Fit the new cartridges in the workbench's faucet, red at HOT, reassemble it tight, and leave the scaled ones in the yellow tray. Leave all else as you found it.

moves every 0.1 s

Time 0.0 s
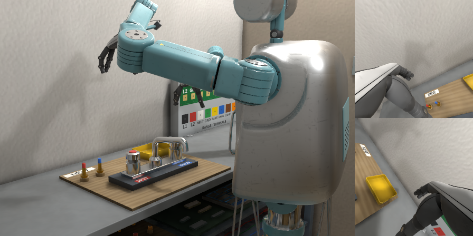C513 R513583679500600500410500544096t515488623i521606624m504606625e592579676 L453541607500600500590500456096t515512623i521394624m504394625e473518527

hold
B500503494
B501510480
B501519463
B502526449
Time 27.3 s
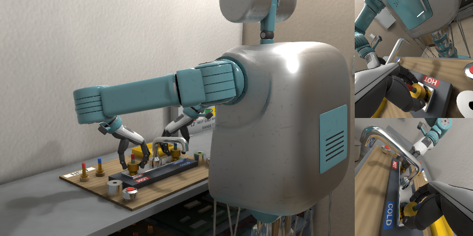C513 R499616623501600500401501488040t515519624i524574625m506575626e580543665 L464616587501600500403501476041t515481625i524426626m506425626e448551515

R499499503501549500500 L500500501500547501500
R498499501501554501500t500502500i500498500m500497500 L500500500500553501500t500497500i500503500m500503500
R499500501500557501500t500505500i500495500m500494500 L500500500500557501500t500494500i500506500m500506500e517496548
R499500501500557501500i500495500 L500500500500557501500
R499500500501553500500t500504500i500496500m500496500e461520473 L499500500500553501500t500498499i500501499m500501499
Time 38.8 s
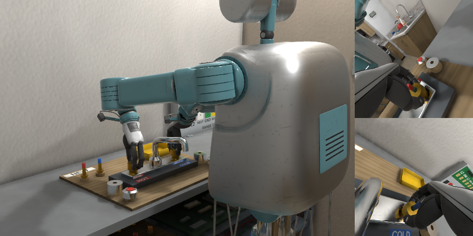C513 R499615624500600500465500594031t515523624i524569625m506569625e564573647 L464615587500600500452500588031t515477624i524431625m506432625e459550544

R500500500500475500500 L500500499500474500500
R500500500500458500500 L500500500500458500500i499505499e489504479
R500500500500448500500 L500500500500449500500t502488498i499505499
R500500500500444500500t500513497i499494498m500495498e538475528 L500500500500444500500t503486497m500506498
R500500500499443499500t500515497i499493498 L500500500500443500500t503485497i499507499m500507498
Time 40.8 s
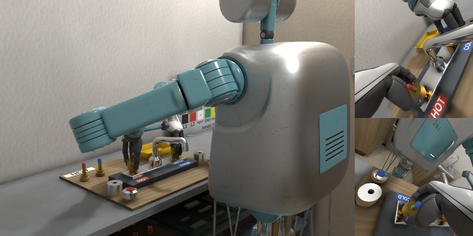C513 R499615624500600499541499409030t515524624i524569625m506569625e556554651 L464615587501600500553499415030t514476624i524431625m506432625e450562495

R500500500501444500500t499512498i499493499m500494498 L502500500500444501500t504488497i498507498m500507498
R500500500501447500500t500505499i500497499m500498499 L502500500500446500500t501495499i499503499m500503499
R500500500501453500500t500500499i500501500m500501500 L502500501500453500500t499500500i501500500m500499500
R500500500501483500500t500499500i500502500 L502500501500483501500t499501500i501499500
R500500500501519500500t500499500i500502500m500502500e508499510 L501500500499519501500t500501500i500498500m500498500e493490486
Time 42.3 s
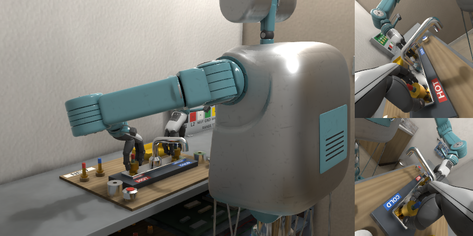C513 R499615624500600501443501418040t515520624i524574625m506575625e577550663 L464616587500600500455500411039t514481624i524426625m506427625e447553496

R501500500500538500500 L501499500500539500500i500499500
R501500499499537500500e512492505 L502499500500537499500m501499500
R500500499499536500500e513511502 L501500500500537500500
R500500499499539500500e514533497 L500500501500540500500i499500500
R499500501500544500500e509542492 L500500501500543500500
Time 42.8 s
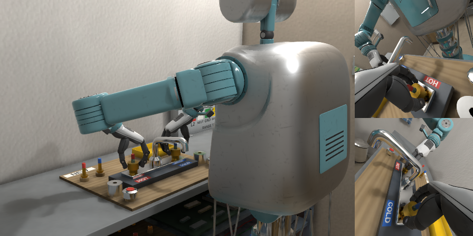C513 R499615624501600500404501472040t515520624i524574625m506575625e584552665 L464615586500600500408500460040t515481624i524426625m507426625e448556511

R499500502501549501500 L500500500500548500500
R498499501501554501500 L500501500500553501500e511495550
R498499501501557501500t500505500i500495500m501495500 L500500500500556501500t500496500i500504500m500505500e513489550
R499500501500558500500 L500500500500557501500
R500500500500555500500i500495500m500495500 L499500500500555501500t500499500i500504500m500505500
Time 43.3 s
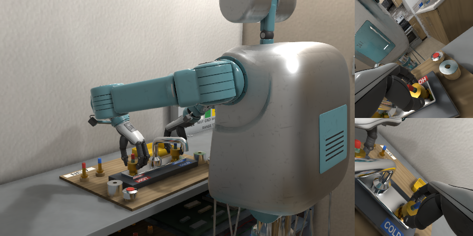C513 R499615624500600499430501571034t514521624i524570625m507570625e575568656 L464615587501600501420500561035t515479624i523429625m507430625e455553535

R500500499501550499500t501500500i500501500m499500500e462518469 L500500500500550501500t500501500i500504500m500504500e513489529
Rt502506499i500498499m500498499 Le506486516
R500500500501491499500t502512498i499495499m500495498 L499500500499491501500t500495499i500501500
R500500501501462500500t501513497i499494499m500494498 L499501500500462501500t501488498i500503499m499504498
R500500500500448500500t500509498i499495499m500496499 L499501500500447500500t501484497i499506498m499507497e484505468
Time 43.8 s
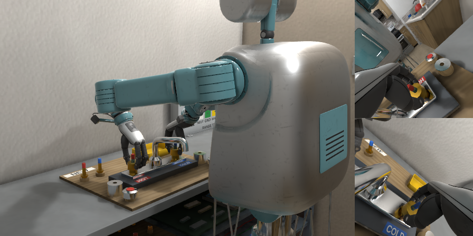C513 R499615624500600500429500570031t515523624i523570625m506569625e571570653 L464615587500600500420499560031t515478624i524431625m506432625e456551539

R500500500500443500500t500511498e537475528 L500501500500443500500
R500500500500442500500t500512498i500494499m500495499 L500500500500442500500t502485497i499507499m500507498
R500500500500445500500t500514497i500493499 L500500499500445499500
R500500500499450500500m500494498e512471513 L500500499501451499500t503485497
R500501500499454500500t499515497i499491499m500492498 L500500499501455500500
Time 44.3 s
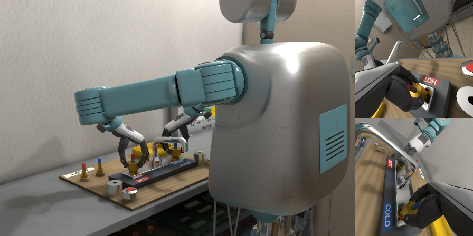C513 R499615624501600500402501481031t515524624i524570625m506569625e585557664 L464615587499600500405499468030t514477624i524431625m506432625e448552516

R500500500499458500500i499492498 L500500499500457500500
R500500501500460500500 L500500499500459499500
R500500501500460500500 L500501499500461500500
R500500500500461500500e482501494 L500501499500461500500
R500500500499461500500 L500501499500461500500
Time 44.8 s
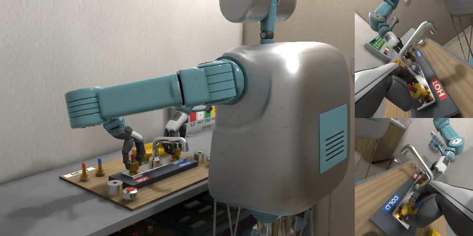C513 R499615624500600501439501421030t515524624i525570625m506569625e579551664 L464615587500600499452499412030t514477624i524431625m506432625e447550499

R500500500499461500500 L501501498500462500500
R500500500500460500500e470505487 L502501499500462500500e504512485
R500500500500459501500 L502501499500461500500e508529487
R500500500500457501500 L502501499500458500500e510536494
R500500500500453500500 L501501499500452501500t505486497i499508498m500508497
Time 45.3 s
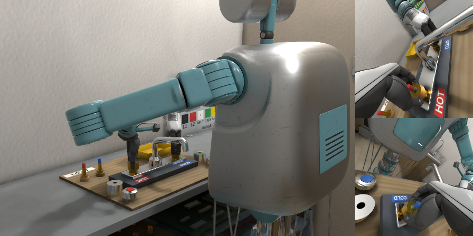C513 R499615624500600499510499400030t515524624i525570625m506569625e564554656 L464615587501600499522499403030t513476624i524431625m506431625e449557493

R500500500501448500500 L501501500500447501500
R500500500501444500500e457493464 L501501500500444501500
R500500500501444500500t500510498i499494499m500495498 L502501500500443501500t503490498i499506499m500506498e509524544
R500500500501448500500t500503500i500498500m500498500 L502500500500447501500t500497500i500501500m500501500
R500500500500456500500t500499500i500501500m500501500 L502500500500456501500t499500500i500499500m500499500
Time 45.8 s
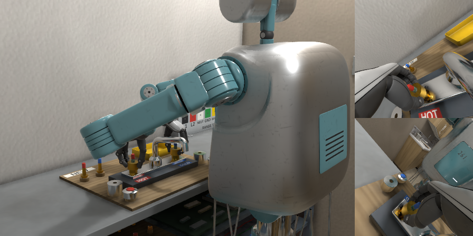C513 R499615624500600500587500451032t515523625i525570626m506570626e544551640 L464615587501600501593500463032t514477624i524430626m506431625e454570509

R500500500500474500500t500499500i500502500m500502500 L502501500499474501500t500501500i500499500m500498500e508510525
Rt500499500i500502500m500502500 Lt501502500i500498500m500498500
Rt500498500i500503500m500503500 Lt500503500i500498500m500498500
R500501500501500500500t500497500i500503500m500504500 L500500500500500500500t500503500i500497500m500498500
Rm500503500 Lt500502500
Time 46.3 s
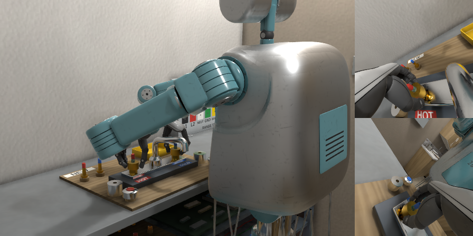C513 R499615624500600500593500464039t515520625i525574625m506574626e541551637 L464615587500600500597500478039t514480624i525426626m506427626e456573516

Lm500498500
R500500500500512500500i499500500 L500500500500512500500t501500500i499500500
R500500500500532500500i499500500e512502515 L500500500500532500500
R500500500500548500500 L500500500500548500500
R500500500500555500500 L500500500500555500500
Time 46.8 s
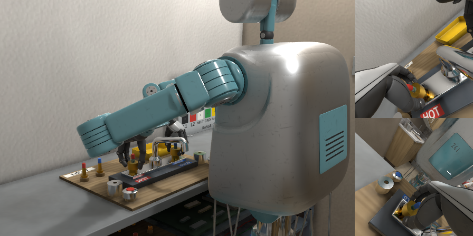C513 R499615624500600501565500424041t515519625i524574625m506575626e546552642 L464615587500600500575500434040t515481624i524426626m506425626e452568506

R501500501500557500500e541505537 L500499500500558500500e491471458
R500500501500558500500 L501500499500558499500
R500499500499554501500 L500499500501554499500e492469483
R500500500499547501500e542500526 L499499500501547499500
R500500500499543500500t500502500i500499500m500498500 L498499501501542499500t500499500i500502500m500502500
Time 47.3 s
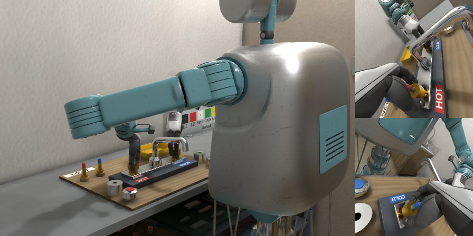C513 R499615624500600501475501403041t515519625i524574625m506575626e568554659 L465615586500600499489499401040t515480624i524426626m506425626e448554493

R500499500500541500500t500506500i500495500m500494500 L498499501501541500500t500495500i500506500m500506500
R501500500500541500500i500495500 L499500500500541500500
R501500500500541501500t500506500i500495500m500494500e523486511 L501499501500541500500t500496500i500502500m500505500
R501500500499540501500t501504499i500499500m500498499 L501500500500540499500t500499500i500503499m500502499
R501500499499538500500t502509498i499496499m500495498e515501504 L501500500500540499500t501493498i500505498m500504498
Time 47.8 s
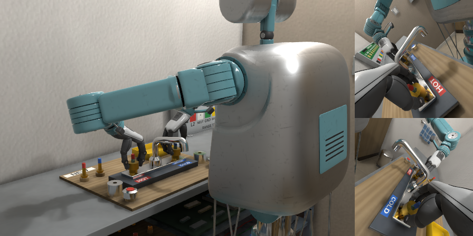C513 R499615624500600501417500445033t514523625i524571626m506571626e581548665 L464615587500600500426500433033t515478624i524430625m506430626e447553502

R500500499499531500500t503515496i499493498m500493497e512515500 L501500500500532500500t501486497i499508498m500507497
R500500499499505500500t503516496m500492497e501500500 L501499500501505500500t501484496m500508497
R500500499500479500500t503517496i499492498m500491497 L501499499500478500500i499507499m500507498
R499499500500466500500i499491498 L500499499500465500500t501485497i499506499m500505499
R500499500500462500500 L500499500500462501500t502485497m500506498
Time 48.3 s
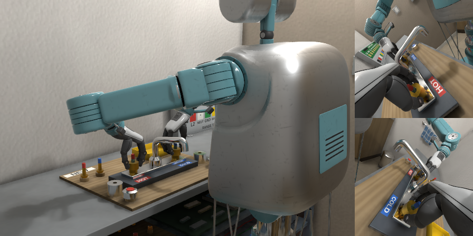C513 R499615624500600501422501437031t515524624i524570625m506570625e581549665 L464615587500600499432500426030t514476624i524432625m506431625e447553502

R500499499500461500500 L500500500500461501500t503485497m500507498
R500499499500460500500e475507489 L501500499500461500500i499507498
R500499499499460500500 L501499499500461499500
R501498499500460500500 L501499499500460499500
R501498499500458500500 L501499500500458500500
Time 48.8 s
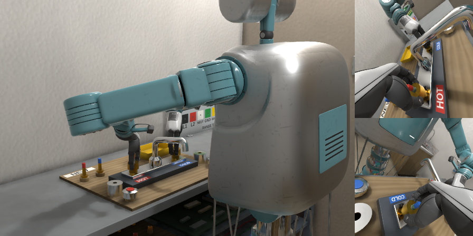C513 R499615624500600500490500400031t515524624i524570625m507569625e568553659 L464615586500600499504499400030t514476624i524431625m506430625e448552493

R501498499500453500500e461496476 L501499500500453500500
R500499500500449500500 L500498500501448501500
R500499500501446500500 L500498500501445501500
R501499500501444500500 L500498500500443500500
R501499501501444500500e468491467 L500499500499444500500
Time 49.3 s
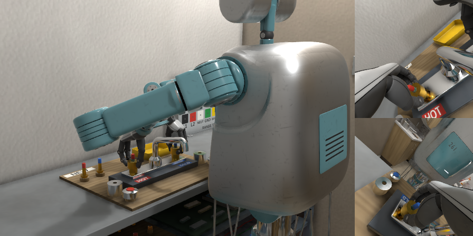C513 R499614624500600499576499435030t515524625i524570625m507569625e547552643 L464614587501600501584500446030t515476624i524431625m506431625e451564505

R500499501501452500500 L501499500499452501500
R500499501501472500500 L501499499499472501500
L501500499499490500500
L500501500499498500500
L501501500
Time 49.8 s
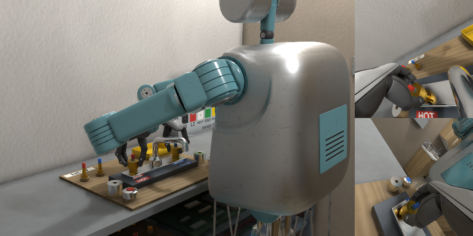C513 R499614624501600499593499464030t515524625i524570625m507569625e541550637 L464614587500600500598500478030t515476624i524431625m506431625e455570516

R500498501 L501498500
R500490501 L500490500t502488497i499506499m500506498
R500481501501503501500 L500481500500502500500t502490498i499505499m500505498
R500475501500510500500 L500475500500510500500
R502474504500516500500 L497474498500517500500
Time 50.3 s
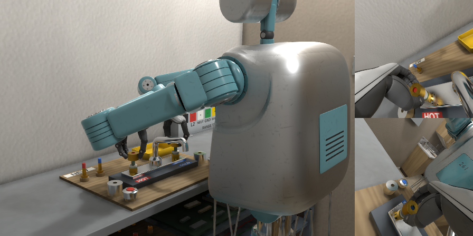C513 R499607624500600500591500459030t515524625i524570625m507569625e542547639 L464607587500600500596500472031t516476624i524431625m506430625e453567516

R505477514500519500500 L487477493500520500500e487476472
R509483526500520500500 L475482488500520500500t501488497i498507499m500506498
R513491538500520500500e524493525 L463491482500520500500t501486497m500507498
R516501545500520500500e525497524 L457501479500520500500t501485496i499508498
R516516543499520500500e523507519 L458516480500519500500i499508498
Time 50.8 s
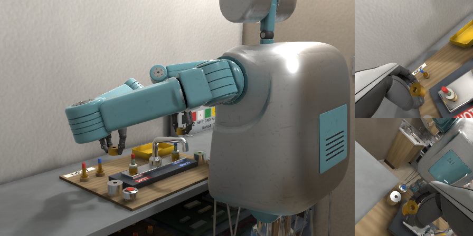C513 R505601642500600500568500426030t515524625i524570625m507569625e553543651 L448601579500600500577500437030t516476624i524431625m506431625e448556494

R513532535499520500500t500517496m499493498e518516512 L466530484500520500500
R508544523500520500500 L478543490500520500500
R504547511501520499500 L489548494500520500500
R501542503501520500500 L497543498500520500500
R500532501500520500500 L500533500501520500500
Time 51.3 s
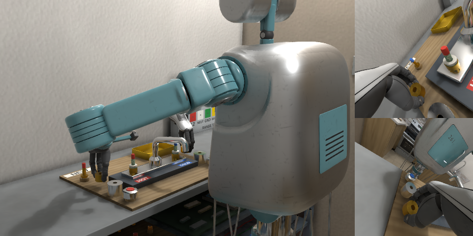C513 R509623650500600500536500407030t514524624i524570625m506569625e560554653 L439623575500600499550499413030t516476624i524431625m506431625e451558482

R500521501500520500500 L501521501501520500500
R500512500500517500500 L500512500501517500500
R500505499500509501500 L500504500500510500500
R500501499500503501500 L500501500
hold
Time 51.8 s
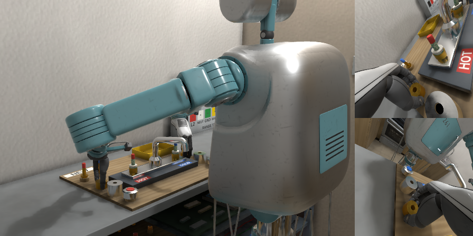C513 R509627650500600500517500402030t514524624i524570625m506569625e564558655 L439627575500600500531500405030t516476624i524431625m506431625e452558483

hold
Rt501511498i499495499m500495499 Lt500490498i499505499m500505499
Rt500503500i500499500m500499500 Lt500498500i500501500m500501500
Rt500499500i500501500m500501500 L501500500t500501500i500499500m500499500
Rt500499500i500501500m500501500 Lt500501500i500499500m500499500
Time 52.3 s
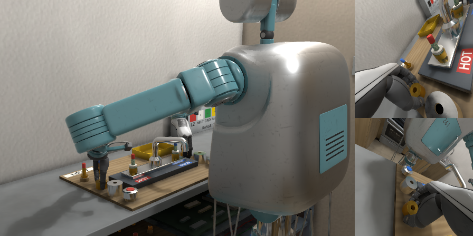C513 R509627650500600500517500402034t514522625i524571625m506571626e564558655 L440627575500600500531500405033t515478624i524430626m506429626e452558483

Rt500498500i500502500m500502500 Lt500501500i500498500m500498500
Rt500498500i500502500m500502500 Lt500502500i500497500m500497500
Rt500494500i500506500m500506500 Lt500505500i500494500m500494500
Rt501495500i500504500
Lt500503500
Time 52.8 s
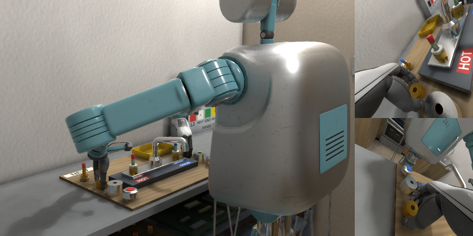C513 R509627650500600500517500402044t514518625i524576626m506576626e564558655 L440627575500600500532500405043t515482624i524424626m506424626e452558483

Rt501499500
R500499500
R500498500 L500498500
R500495500500502500500 L500494500500502501500
R500488500500510500500e511490510 L500487500500505502500
R500478500500517500500t500505500i500496500m501495500e519486515 L500480500499509504500t500495500i500505500m500505500
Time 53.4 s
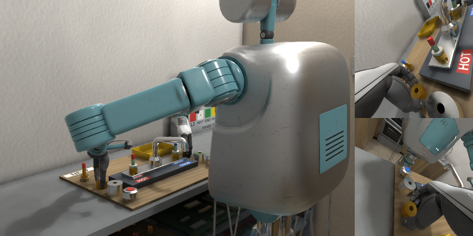C513 R508625650500600500512500401046t515516625i524577626m506577626e567556657 L439625575499600500528500404045t515483624i524423626m506423626e451557482

R499466500500520500500t500504499i500498500m501497499 L501472500499513506500t500490500i500511500m500510500
R497457497500520500500t500501500 L501467498498515507500t500496500i499502500m500502500
R492451493500520500500t500501500i500499500m500499500 L500462496499516508500t500501500i499502500m500502500
R485452488500520500500t500507499i499496499m500496499e509477508 L497461492499517508500t500497500i500504500m500505500
R474462480499520500500t500503500i500497500m500497500e497480502 L494464487500517508500
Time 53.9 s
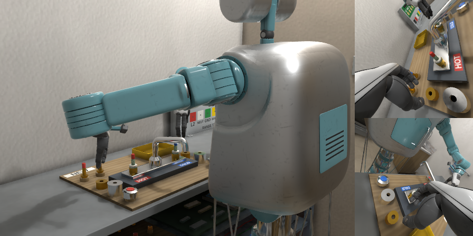C513 R505603647500600501475501403036t515521624i524573625m507573625e577546664 L439607573485599500502500400032t515477624i524430626m506430626e451549478

R466475472499520500500t500504500i500498500 L492472482500517507500
R460488467500520500500t500498500i500501500 L491483482500516507500t500496499i500503499m500503499
R458496466500520500500t500499500i500499500 L492493484501515507500t500498500i500501500m500500499
R458500465500520500500e472495487 L494498488501513506500
R459500463500520500500i500499500e472492485 L496500492501510505500i500499500
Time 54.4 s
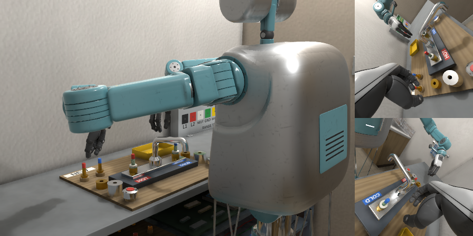C513 R484596631501600500442501418033t515523624i524571625m507571625e566541660 L434598565474596507474500403022t515472624i524435626m506435625e453544470

R462500460500520501500e473491484
R466501456500520501500e473488482 L499500499500502501500
R473501452500520500500e473484480
R479501449500520500500e474480478
R487501447500520501500e476477477
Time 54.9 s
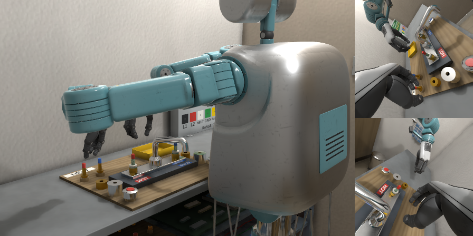C513 R468596607501600500417501444033t515523624i524570625m507571625e551534650 L434598565472595509469500405023t515472624i524434625m506434625e454544469

R492503449500520501500e477475474
R496506457499520501500
R497508468499521500500
R498510482499521500500
R499509492500520500500
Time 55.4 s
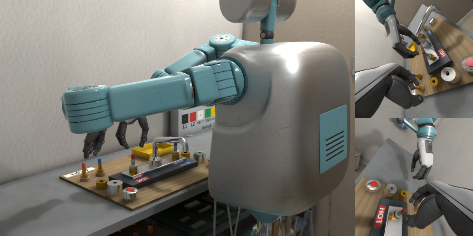C513 R465599587500600500403500478033t515523624i524570625m507571625e541526638 L434598564472595509469500405023t515472624i524434625m506434625e454544469

R500505498500515500500
R500502500500510500500e498506498
R500501500e500511502
R500502500e501510503
hold
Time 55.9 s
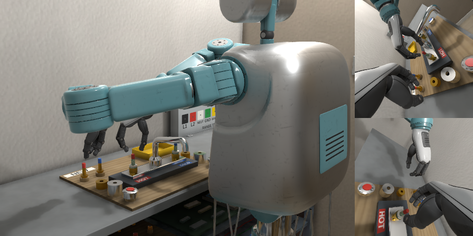C513 R465601587500600500400500493033t515523624i524570625m507571625e540530637 L434598564472595509469500405023t515472624i524434625m506434625e454544469

L500500500
hold
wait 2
R499510500
R499520500
R499527500
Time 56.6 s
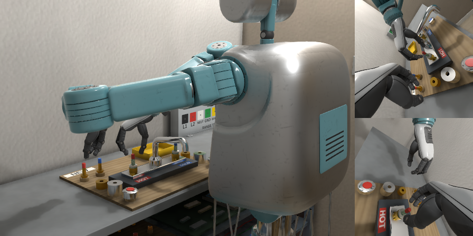C513 R464604587500600500400500493033t515523624i524570625m507571625e539533636 L434598565472595509469500405023t515472624i524434625m506434625e454544469

R499528500t500502500i500498500m500497500e500528500
R500523500t500508500i500492500m500492500e502526501
R500515501t500502500i500499500m500499500
R499507501t500506499i500498499m500498499
Rt500503500i500496500m500496500
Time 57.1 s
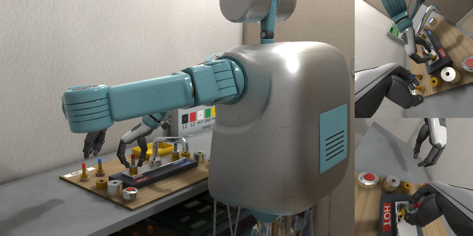C513 R464615587500600500400500493024t515528624i524567625m507567625e539543636 L434598565472595509469500405023t515472624i524434625m506434625e454544469

Ri500497500m500496500
R500498499t500498500i500500501m500496500
R501491499t500502500i499500500m499500500
R500481500t500507498i499498499m500499499
R500473501t500509498i500497499m500498499
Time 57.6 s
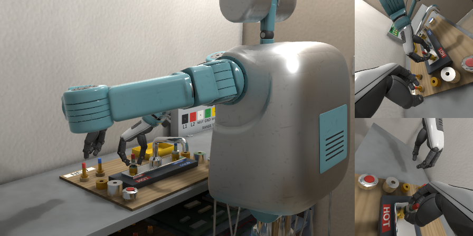C513 R464613587500600500400500493021t515528624i523565626m506564625e539540637 L434598565472595509469500405023t515472624i524434625m506434625e454544469

R500469502t500505498m500498499 L502500501
R501470512t501505499i500497499e507479510 L510500507
R503474525m500497499e513480516 L520500514e496501507
R505483540t501506499e520487523 L531500523e492501517
R508492550e526494528 L539499530
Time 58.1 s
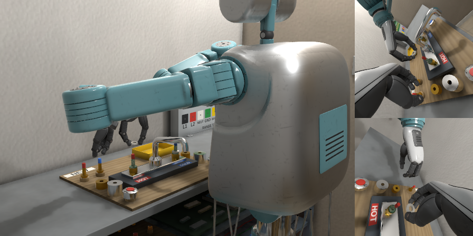C513 R465598594500600500400500493019t515530624i524564625m506564625e545531643 L439598568472595509469500405023t515472624i524434625m506434625e452544473

R516498553e530498530 L543500532
R524500550e536496531 L543501531
R536501541e540497530 L537502526
R545500532e544496528 L529503521
R551500523i499496499e547495525 L519505514
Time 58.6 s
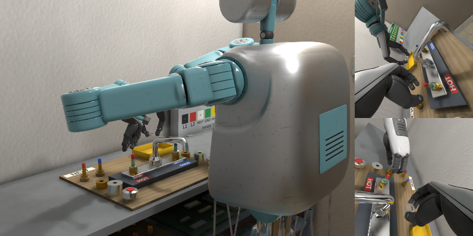C513 R481597620500600500400500493019t516530624i524565625m507564625e565529659 L462599584471595509469500405023t515472624i524434625m506434625e448549488

R553500517t500507498m500497499 L510506507
R555500514t500509498i499495499m500496499 L503505502
R555500513
R555500513 L500501500
R555501513
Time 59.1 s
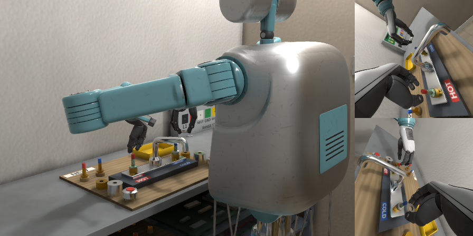C513 R510597628499600500400499493018t515531624i524564625m507563625e594530668 L464601586472595509469500405023t515472624i524434625m506434625e448550491

R555501514e562500501
R554501514
R547502511
R537504508
R523507506
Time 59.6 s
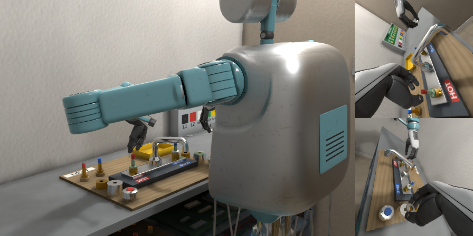C513 R536598633499600500400499493018t515531624i524564625m507563625e625532665 L465601586472595509469500405023t515472624i524434625m506434625e447550491

R512507503
R505505501
hold
hold
hold
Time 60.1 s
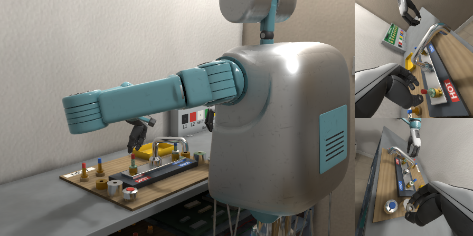C513 R539600634500600500400500493018t515531624i524564625m507563625e628534663 L464601586472595509469500405023t515472624i524434625m506434625e447550491

L500512500t500498500i500501500
L500523499t500493498i499503499m500502499
L500525499t500495500i500505500m500504500
L500520499
L501512500t500499501i500504501m500503501
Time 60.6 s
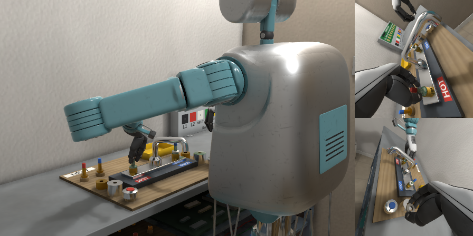C513 R539600634500600500400500493018t515531624i524564625m507563625e628534663 L464610586472595509469500405014t515467624i524438625m506437625e448555491

L500505500t500497500i500505500m500504500
Lt500496500i500506500m500504500
L500500500t500496500i500506500m500505500
Lt500496500i500501499m500504500
Rt502509498m499495498 Lt500499500i499503499m500501500
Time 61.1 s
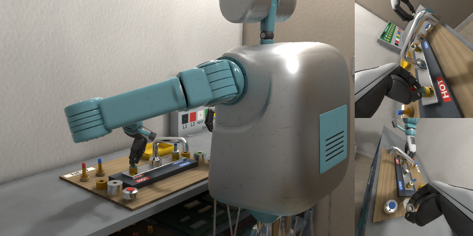C513 R539600634500600500400500493018t515531624i524564625m507563625e628534663 L465612586472595509469500405006t515463625i524444626m506442626e449555491

Lt501491497i498507498m500503498
L500499500t501485494i498510497m500506496
hold
L500498500t501486495i498510497m500507497
L500497500t501484494i497510496m499508497
L500496500t502482493i497511496m499509496
Rt499509498 Lt502480492i497512495m499510495
